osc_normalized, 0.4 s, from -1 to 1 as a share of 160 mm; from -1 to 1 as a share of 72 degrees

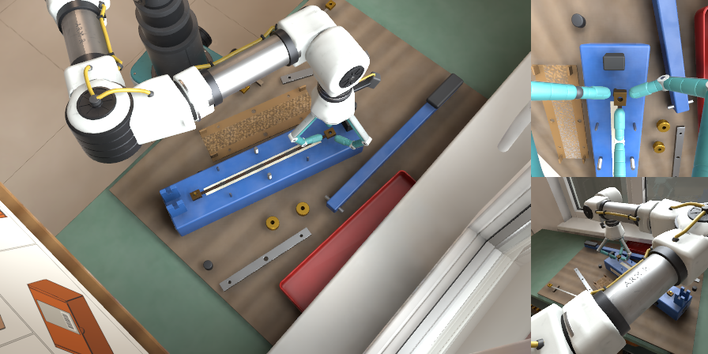R 599 -145 67, 0 0 -100, 51 -86 0, 28, tips 0 -20 167, 18 11 168, -18 11 168. Base. Camera 818 -594 1136, -24 27 -93, 82 57 -5

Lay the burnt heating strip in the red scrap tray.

[-0.037, -0.063, 0.124, 0.003, -0.001, 0.028, 0.73, 0.000, 0.006, 0.003, -0.015, -0.012, -0.003, 0.012, -0.006, -0.004, 0.000, 0.000, 0.000]
